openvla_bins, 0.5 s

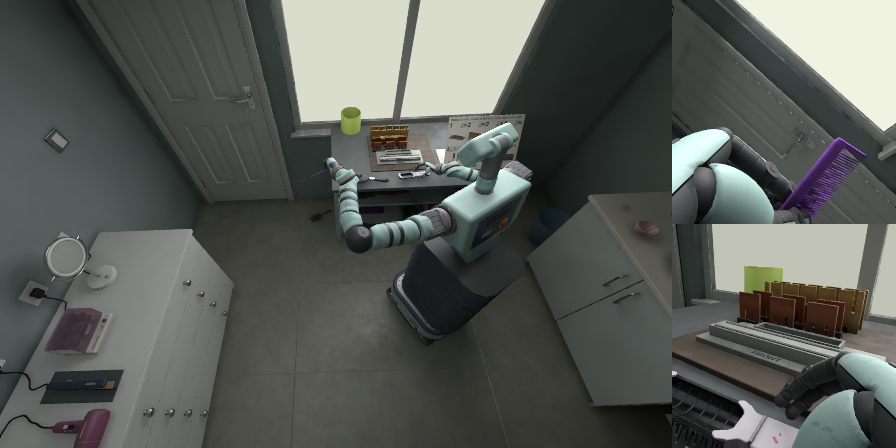R 483 -299 1651, -67 47 58, -22 -87 45, 47, tips 13 10 105, 18 69 105, 3 69 106. L -33 -254 1274, -27 7 96, 44 90 6, 0, tips 13 -31 104, 18 -41 105, 3 -42 105. Base. Camera 1996, -4 -57 -82

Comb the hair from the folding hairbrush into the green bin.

135 122 120 128 128 128 148 128 128 128 128 128 128 128 128 128 128 128 128 128 128 128 0 128 128 128 128 128 128 128 128 128 128 128 128
